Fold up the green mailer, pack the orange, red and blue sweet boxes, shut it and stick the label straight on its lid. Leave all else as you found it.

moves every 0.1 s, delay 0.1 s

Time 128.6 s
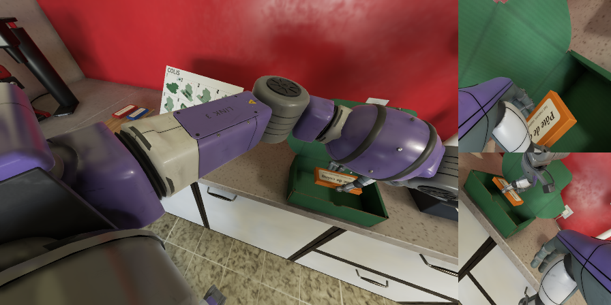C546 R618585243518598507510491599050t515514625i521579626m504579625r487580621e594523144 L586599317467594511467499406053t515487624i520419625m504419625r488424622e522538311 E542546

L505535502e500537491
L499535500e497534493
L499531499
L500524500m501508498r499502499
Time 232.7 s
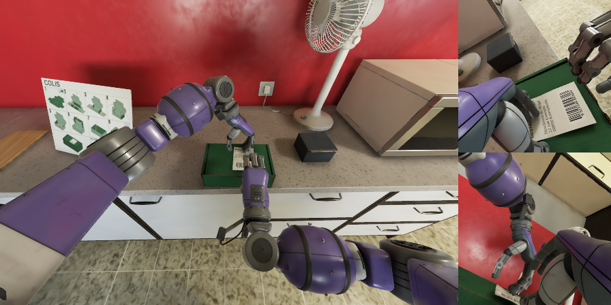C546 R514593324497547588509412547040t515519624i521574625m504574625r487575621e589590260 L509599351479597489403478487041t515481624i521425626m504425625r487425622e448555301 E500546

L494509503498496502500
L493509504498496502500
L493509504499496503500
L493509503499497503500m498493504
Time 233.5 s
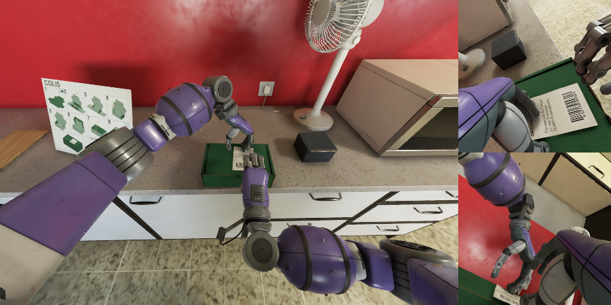C546 R514593324497547588509412547040t515519624i521574625m504574625r487575621e589590261 L508599352480597488404478482042t515481624i521425626m505423626r487425622e447556301 E500546

R514496503496497497500 L498509497499504502500
R526492503494495495500 L499508492498504503500m497496503
R538488503491493494500 L499508485498503503500
R545486501491493495500e553448486 L498508481
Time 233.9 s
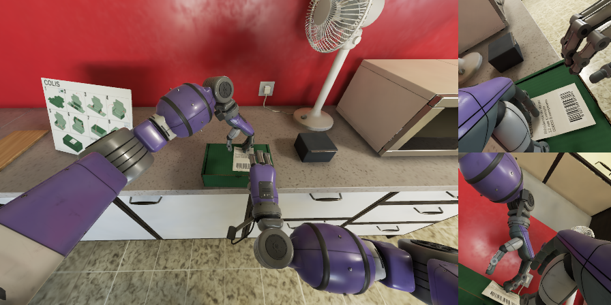C546 R521591325496552585503415552040t515519624i521574625m504574625r487575621e597584259 L509599350479597489403478486041t515481624i521425626m502425626r487425622e447556301 E500546

R550487499492493497500e552440479 L497507479m501493502
R550489500493495498500 L497507479m502492502
R549490500494496499500 L497507480
R543491500495497499500 L497507480
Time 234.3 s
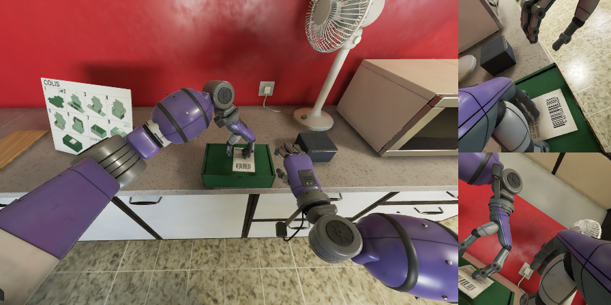C546 R541586324491562578493422562040t515519624i521574625m504574625r487575621e619560250 L509599343479597490403477487040t515481624i521426626m502426626r487425622e442559299 E500546

R535494500496498499500 L497507479m501493502
R521497500498499500500 L497507480m502493502
R509499500 L497506481
L497506485m502493502
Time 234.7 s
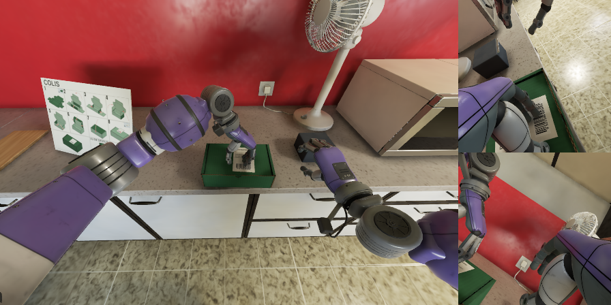C546 R556583324488567573490426566040t515519624i521574625m504574625r487575621e626542238 L508599334479597490404477487040t515481624i521425626m503426625r487425622e436563296 E500546

hold
hold
hold
hold
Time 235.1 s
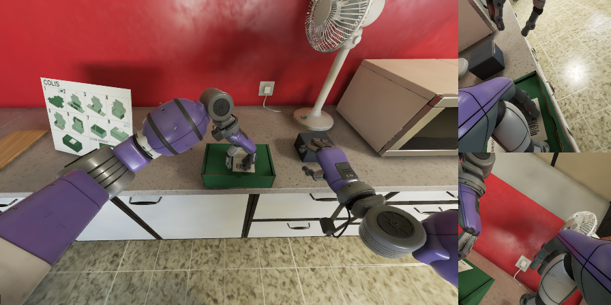C546 R556583324489567574490426566040t515519624i521574625m504574625r487575621e626542238 L508599331478597489404477487041t515481624i521425626m504425625r487425622e436563296 E500546

hold
R500501500
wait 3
L495497498t500506500i500494499m501487502r500495500
L490487497t500511500i500489499m501479501r500489500
L483478499500498500500t500513500i500487500m500477499r500487500
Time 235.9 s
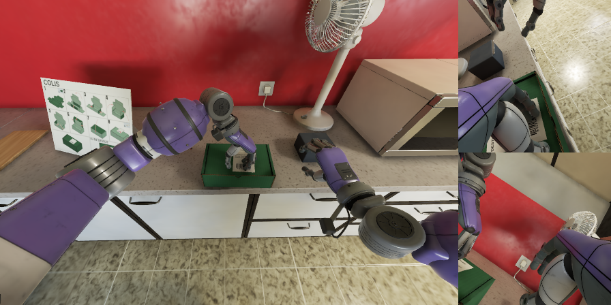C546 R556583324489567574490426566040t515519624i521574625m504574625r487575621e626542238 L507598331478597489404477487044t515482624i521424626m505422626r487423622e435563296 E500546

L475473500501496499500m499494498e477486498
R499501500 L464478500502493498500t500505500m499505499
L455486501503490497500
L452491501503488496500
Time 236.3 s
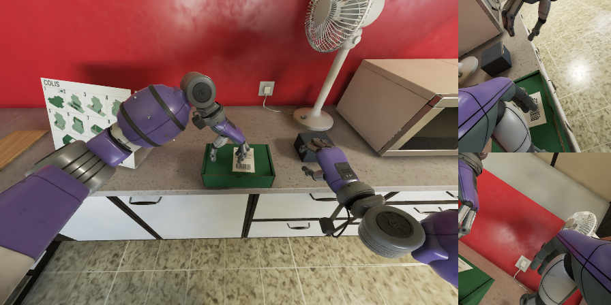C546 R556583324488567574490425566040t515519624i521574625m504574625r487575621e626542238 L497589331480597490404478481071t515495624i521411626m504406625r487411622e425559294 E500546

R500500500 L450490501504487496500m500502500
L450491500504487496500
L450491500504487496500
L452491501503488496500
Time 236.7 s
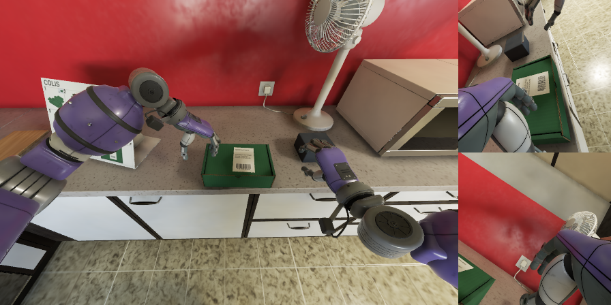C546 R556583324488567574490425566040t515519624i521574625m504574625r487575621e626542238 L473584331489599493409487459070t515496624i521411626m504411625r487411622e402558279 E500546

L456492501503489496500
L466494500503491497500
L475495500502494498500
L487498501
